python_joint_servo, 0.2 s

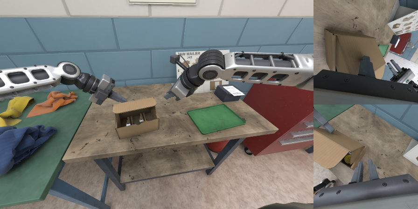R joints 104 60 -99 123 73 -56 21, 481 -158 189, 56 32 -76, 69 -69 21, 16. L joints 98 36 -104 83 135 -50 33, 522 37 161, 5 -72 -69, 4 -69 72, 0. Torso joints 411. Base. Head -13 39. Camera 123 -20 445, 75 -18 -63, -23 -97 0
right.servo_j([1.816, 1.045, -1.733, 2.141, 1.270, -0.973, 0.365])
right.gripper.move(0.016)
left.servo_j([1.704, 0.622, -1.808, 1.452, 2.353, -0.869, 0.581])
left.gripper.move(0.000)
torso.move(0.411)
base.move(0.000, 0.000, 0.000)
head.move(-0.235, 0.688)

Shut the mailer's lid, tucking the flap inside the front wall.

right.servo_j([1.881, 0.976, -1.700, 2.056, 1.502, -1.091, 0.148])
left.servo_j([1.704, 0.621, -1.809, 1.451, 2.352, -0.870, 0.581])
head.move(-0.233, 0.687)
